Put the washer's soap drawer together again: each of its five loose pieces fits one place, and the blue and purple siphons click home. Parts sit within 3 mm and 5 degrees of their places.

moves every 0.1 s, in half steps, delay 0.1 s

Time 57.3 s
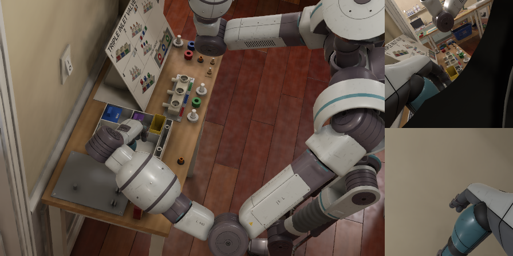C551 R495779618425509434434493574119t521486652i530630654m506630655e568886667 L509913557520597513458520411070t521487653i534397655m509397655e574895474

L516500465506562502500e454416472
L518500466506562502500e456418480
L516502468506562499500e457420486
L516500468506562499500e458418491
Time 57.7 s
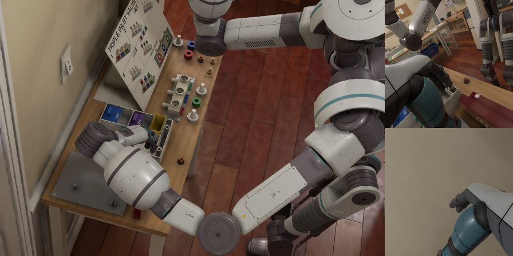C551 R495779618425509434434493574119t521486652i530630654m506630655e568886667 L512913550522597508427522435070t521487653i534397655m509397655e566879469

L516502468506560502500e463420495
L516502468506560502500e466422497
L518506469506562502500e467418500
L519510472504562501500e466410501
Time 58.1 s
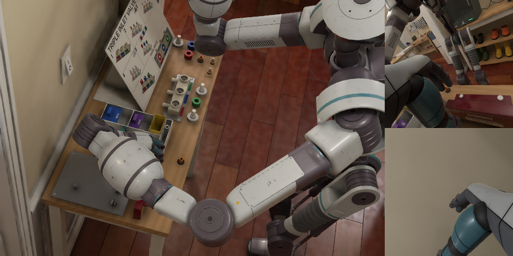C551 R495779618425509434434493574119t521486652i530630654m506630655e568886667 L516914543523597502405523478070t521487653i534397655m509397655e559863468

L515510474504560501500e468406505
L514514476504554501500e473420508
L509518482504540501500e483448508
L505516489502522501500e491474506
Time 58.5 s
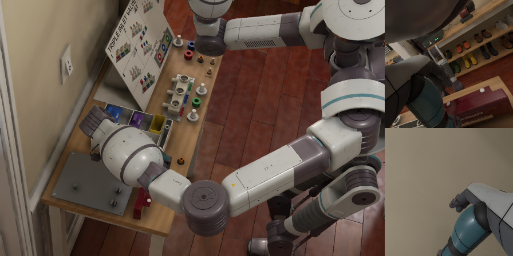C551 R495779618425509434434493574119t521486652i530630654m506630655e568886667 L519916538522597498403522512070t521487653i534397655m509397655e553847469

L503510495500510500500e497490505
hold
hold
L500502500
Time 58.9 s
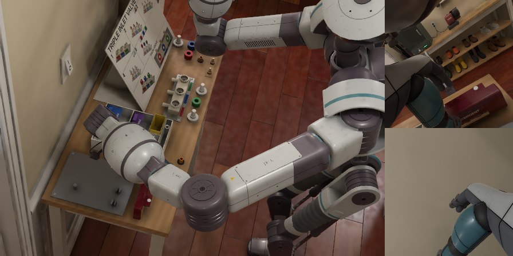C551 R495779618425509434433493574119t521486652i530630654m506630655e568886667 L519918537522597497404522519070t521487653i534397655m509397655e553846470

hold
hold
L503514499t501494500i500503500m500504500e496490502
L503526499t501493500i500505500m500505500e493482507
L503532499497500501500i500505500m500505500e492484509
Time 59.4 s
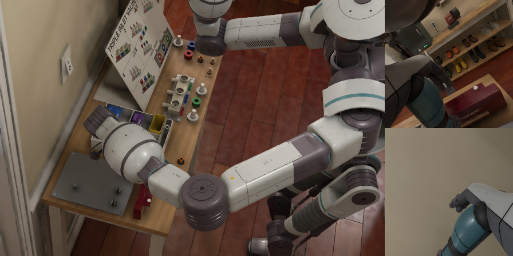C551 R495779618425509434434493574119t521486652i530630654m506630655e568886667 L520920537522597496404522519065t521484653i534399655m509399655e552844470

L503526499t500496500i500505500m500505500e493488507
L503524499t500497500i500505500m500505500e495492504
L501514498t500497500i500505500m500505500e497490505
L500506500t500497500i500506500m500505500e498492503
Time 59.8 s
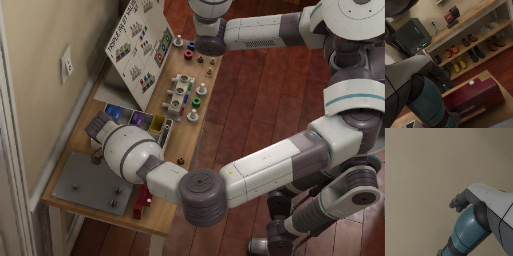C551 R495779618425509434434493574119t521486652i530630654m506630655e568886667 L520926537522597495404522519053t522479653i534406655m509405655e551842472

Lt500497500i500506500m500505500
Lt500496500i500506500m500505500
Lt500501500i500502500m500505500
Lt500497499i499503499m500502499
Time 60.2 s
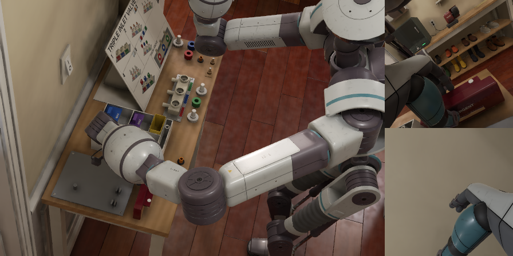C551 R495779618425509434434493574119t521486652i530630654m506630655e568886667 L520926537522598495404522519046t522477653i534412655m509411655e551842472

Lt501487498i499506498m500505498
Lt501477496i499510498m500508497
Lt502475495i499511498m499509497
Li499512498m499511497
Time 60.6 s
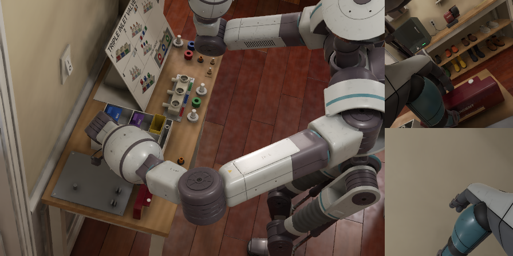C551 R495779618425509434433493574119t521486652i530630654m506630655e568886667 L520926537522598495404522519042t522475653i534413654m509412654e551842472

Lt502476495
L500498500
L500490500500496500500e499488497
L500478500500490500500e500472493
L500466500500474500500e505462482
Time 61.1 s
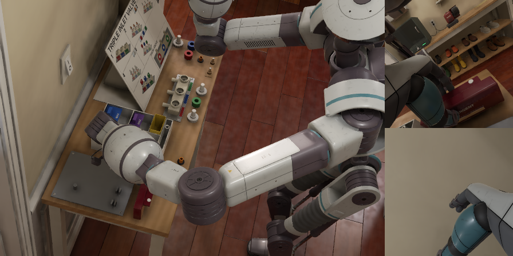C551 R495779618425509434434493574119t521486652i530630654m506630655e568886667 L520925537522598496404522517042t522476653i534413655m509413654e551839471

L502458504500458500500e515470467
L504460508500446500500e525482454
L507462514500440500500e532490447
L507468522500436500500e539502442
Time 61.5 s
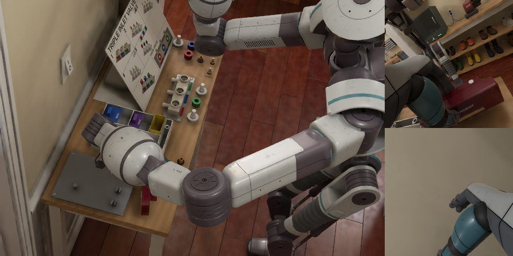C551 R495779618425509434433493574119t521486652i530630654m506630655e568886667 L521917538522598502403522487042t522476653i534413655m509413654e555834463

L510472528500436500500
L512474529500436500500
L512472532502438501500
L514476533502436501500e549492441
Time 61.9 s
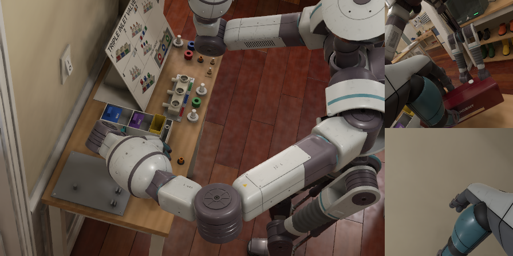C551 R495779618425509434433493574119t521486652i530630654m506630655e568886667 L522911544518598510418521446042t522476653i534413655m509413654e563835451

L516480534503436499500e550490442
L515480536502436501500e551488445
L515484539502436501500e550490449
L515484539502436501500e551486452
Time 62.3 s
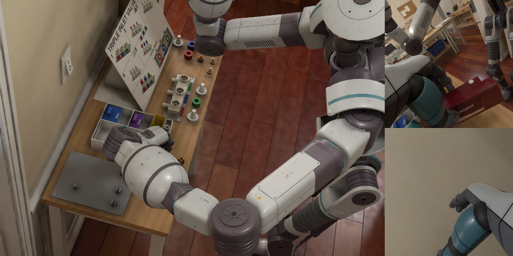C551 R495779618425509434433493574119t521486652i530630654m506630655e568886667 L525907552512598516450520416042t522476653i534413655m509413654e573832441

L515486539502436501500e548482457
L515488539502438501500e541476463
L516492537502438501500e532470473
L512492532502446501500e520462484
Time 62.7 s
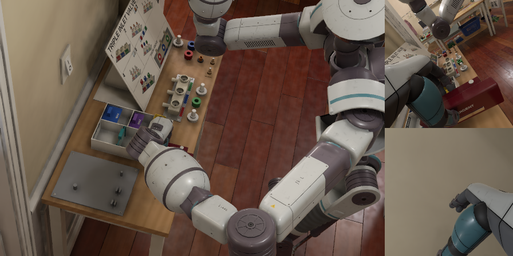C551 R495779618425509434433493574119t521486652i530630654m506630655e568886667 L528905560504598520491520402042t522476653i534413655m509413654e580827434

L510492528501454503500
L510496525501460503500
L508498524502464501500
L508498520502470501500
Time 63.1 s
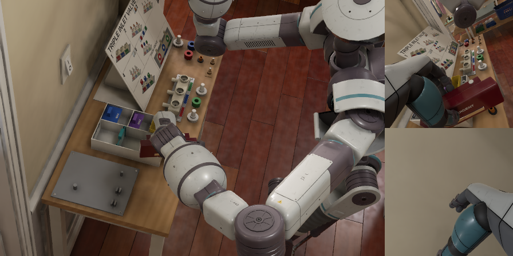C551 R495779618425509434433493574119t521486652i530630654m506630655e568886667 L529904566497598520523520405042t522476653i534413655m509413654e581817434

L510498518500472500500e498494503
L508498517500474500500e504532493
L507502519500470500500e506560492
L507506522499464502500
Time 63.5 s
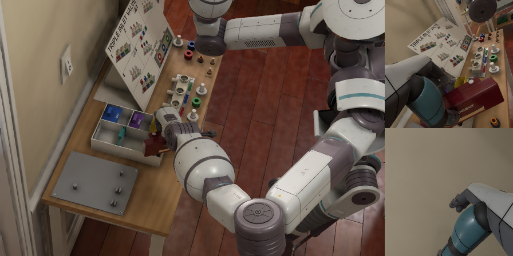C551 R495779618425509434433493574119t521486652i530630654m506630655e568886667 L531904570493598519541520411042t522476653i534413655m509413654e581821434

L505502525501456503500
L509506530501450503500
L511512531499444502500
L511520531499440502500e453568550
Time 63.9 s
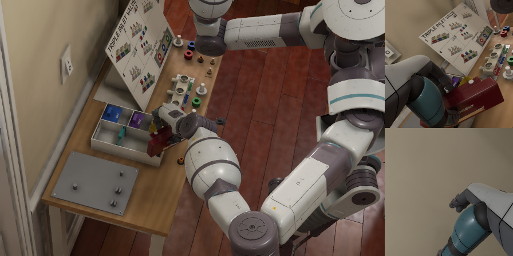C551 R495779618425509434434493574119t521486652i530630654m506630655e568886667 L533906575488598516567520428042t522476653i534413655m509413654e577836437

L508526527499438502500e444566563
L506532520499440502500e444566571
L504536512499444502500e450566572
L506536506499456502500e463554560
